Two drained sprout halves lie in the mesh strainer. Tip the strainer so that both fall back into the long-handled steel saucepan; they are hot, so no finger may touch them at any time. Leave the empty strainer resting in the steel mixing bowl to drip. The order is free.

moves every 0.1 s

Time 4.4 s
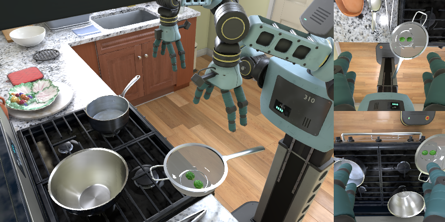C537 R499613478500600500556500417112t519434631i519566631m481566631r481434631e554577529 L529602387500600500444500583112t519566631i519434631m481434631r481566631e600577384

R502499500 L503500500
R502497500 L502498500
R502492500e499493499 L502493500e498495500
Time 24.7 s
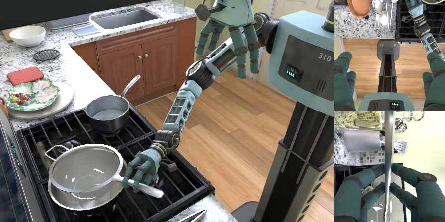C537 R471665378451500413495400503001t519491630i519508631m481506630r481490631e531636489 L529566387500600500444500583112t519566631i519434631m481434631r481566631e600541384

R502522498
R504525496e494491478
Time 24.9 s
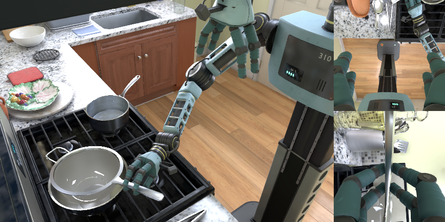C537 R471667378451500413495400503001t519491630i519508631m481506630r481490631e531636487 L529566387500600500444500583112t519566631i519434631m481434631r481566631e600541384

R503524497e486479473
R501518499e484476475
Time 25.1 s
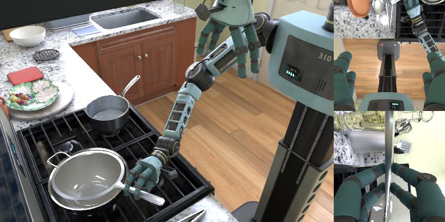C537 R472673376452500412495400503001t519491630i519509631m481506630r481490631e530634483 L529566387500600500444500583112t519566631i519434631m481434631r481566631e600541384

R497510503502501502500e487479481
Re492487489
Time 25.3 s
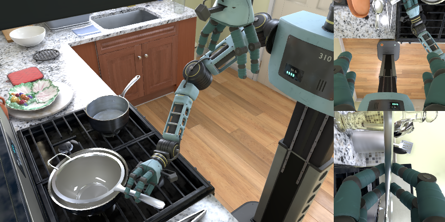C537 R471675376451500413495400503001t518491630i519508630m481506630r481491631e527630480 L529566387500600500444500583112t519566631i519434631m481434631r481566631e600541384

hold
hold
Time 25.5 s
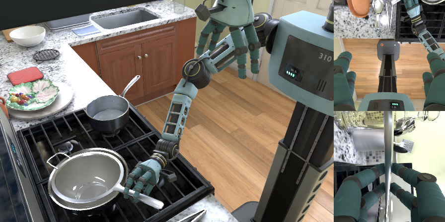C537 R470675377451500413496400502001t519491630i519508630m481506630r481491631e526628479 L529566387500600500444500583112t519566631i519434631m481434631r481566631e600541384

hold
R502499500500500500500
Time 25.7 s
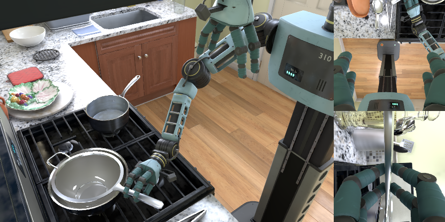C537 R470675377451500413496400502001t518491630i519508630m481506630r481491631e526628479 L529566387500600500444500583112t519566631i519434631m481434631r481566631e600541384

hold
hold
R503499500
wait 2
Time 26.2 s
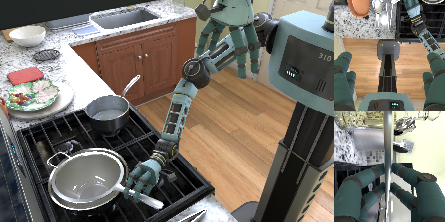C537 R470676377451500413496400502001t518491630i519508630m481506630r481491631e526628479 L529566387500600500444500583112t519566631i519434631m481434631r481566631e600541384

R502500500
R502501500
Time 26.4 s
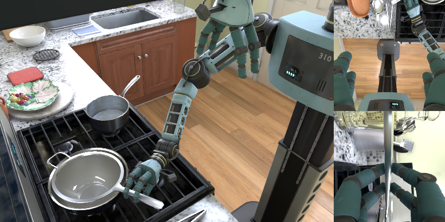C537 R470676377451500413496400502001t518491630i519508630m481506630r481491631e526628479 L529566387500600500444500583112t519566631i519434631m481434631r481566631e600541384

hold
R502500501500501500500
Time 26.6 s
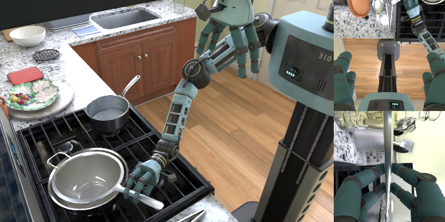C537 R470676377451500413496400502001t518491630i519508630m481506630r481491631e527628478 L529566387500600500444500583112t519566631i519434631m481434631r481566631e600541384

hold
R501499501
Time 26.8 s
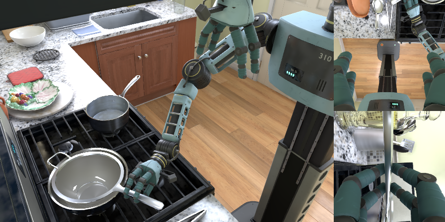C537 R470676377450501413496400502001t518491630i519508630m481506630r481491631e527629479 L529566387500600500444500583112t519566631i519434631m481434631r481566631e600541384

hold
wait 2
R502499501t500512494i500477487m500481489r500526483
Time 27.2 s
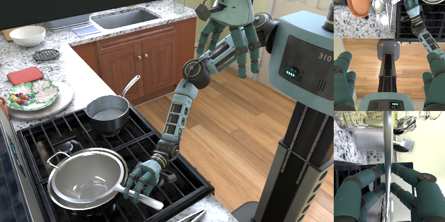C537 R470676377450501413496400502001t518491630i519508630m481506630r481491631e527629479 L529566387500600500444500583112t519566631i519434631m481434631r481566631e600541384

R503499502t500500499i500499500m500501500r500500501
Rt500498500i500502500m500502500r500498500
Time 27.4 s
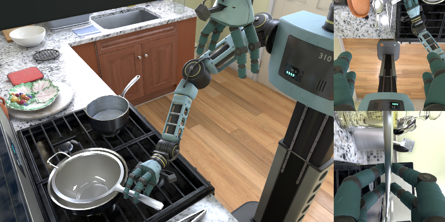C537 R470676378450501413496400502003t519490630i519509631m481507630r481490631e527629479 L529566387500600500444500583112t519566631i519434631m481434631r481566631e600541384

R503498502t500496500i500504500m500504500r500496500
R503498502t500490500i500510499m500512500r500490499
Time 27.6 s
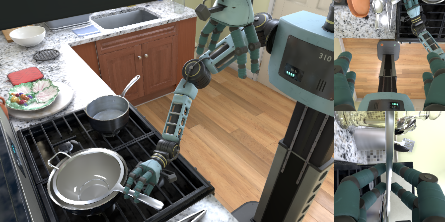C537 R471676378450501413496400502007t519488630i519511631m481509630r481487632e527629479 L529566387500600500444500583112t519566631i519434631m481434631r481566631e600541384

R503498503t500475500i500523499m500525500r500476498
R505499506t500468499i500525500m500526500r500470497
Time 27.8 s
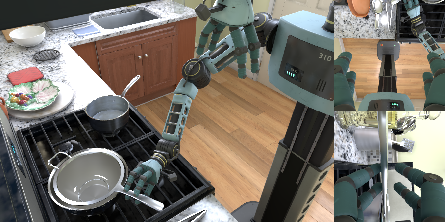C537 R471676378450500413496400502027t519477631i519520631m481519631r481478631e526629480 L529566387500600500444500583112t519566631i519434631m481434631r481566631e600541384

R508499511t500480500i500518500r500479499
R513498521t500495500m500509500r500493500
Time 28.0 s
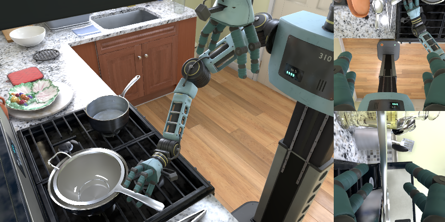C537 R472676380450501413496400502061t519458630i519535631m481534631r481461630e526629482 L529566387500600500444500583112t519566631i519434631m481434631r481566631e600541384

R518496530t500504501r500501501
R522494537
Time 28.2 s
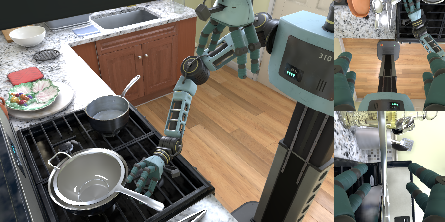C537 R474676384450501413496400502062t519460631i519537631m481537631r481460630e525628487 L529566387500600500444500583112t519566631i519434631m481434631r481566631e600541384

R524490540m500501500
R524483539
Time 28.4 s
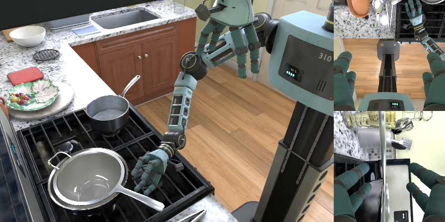C537 R476675389450501413495400502060t519462631i519538631m481537631r481461631e525627495 L529566387500600500444500583112t519566631i519434631m481434631r481566631e600541384

R523477536
R521470531
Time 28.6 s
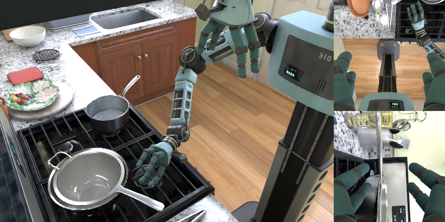C537 R481672396450501414495400502060t519462631i519538631m481538631r481462631e525625503 L529566387500600500444500583112t519566631i519434631m481434631r481566631e600541384

R518467527
R513470520
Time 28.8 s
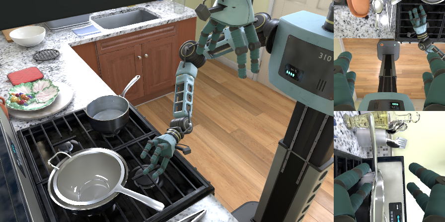C537 R484667401450501414495400501060t519462631i519538631m481538631r481462631e525622510 L529566387500600500444500583112t519566631i519434631m481434631r481566631e600541384

R509477513
R506486507
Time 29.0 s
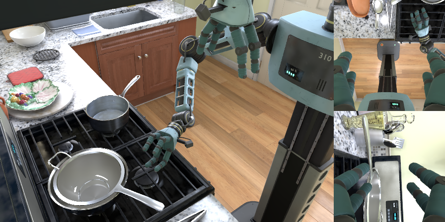C537 R485664404450501413495400501060t519462631i519538631m481538631r481462631e525619514 L530566387500600500444500583112t519566631i519434631m481434631r481566631e600541384

hold
R503496500
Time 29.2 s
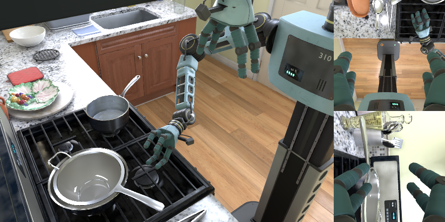C537 R486661405450501413495400502060t519462631i519538631m481538631r481462631e525619515 L529566387500600500444500583112t519566631i519434631m481434631r481566631e600541384

hold
hold
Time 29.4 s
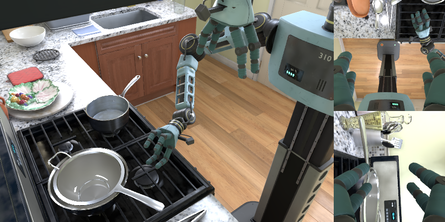C537 R486661405450501413496400502060t519462631i519538631m481538631r481462631e525619515 L529566387500600500444500583112t519566631i519434631m481434631r481566631e600541384

hold
hold
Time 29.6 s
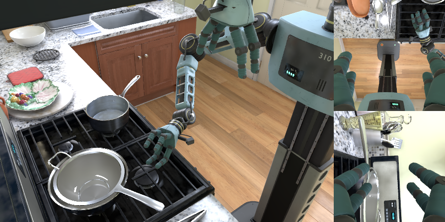C537 R486661405450500413496400502060t519462631i519538631m481538631r481462631e525619515 L529566387500600500444500583112t519566631i519434631m481434631r481566631e600541384

hold
hold
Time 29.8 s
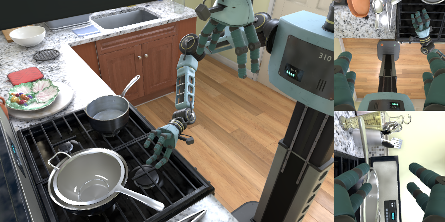C537 R486661405450500413496400502060t519462631i519538631m481538631r481462631e525619515 L529566387500600500444500583112t519566631i519434631m481434631r481566631e600541384

hold
hold
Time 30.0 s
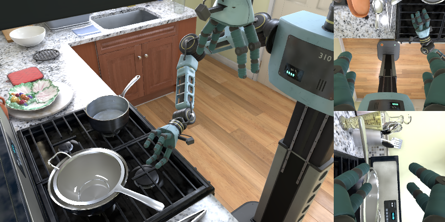C537 R486661405450500413496400502060t519462631i519538631m481538631r481462631e525619515 L529566387500600500444500583112t519566631i519434631m481434631r481566631e600541384

done
